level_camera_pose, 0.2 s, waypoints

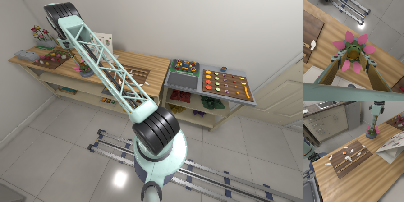R -717 614 924, 0 100 0, -99 0 -11, 54. Base. Camera 745, 0 81 58, 100 0 0
R321654481500600500401500489054 B500500500

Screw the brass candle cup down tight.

R321654481500600500409500458054
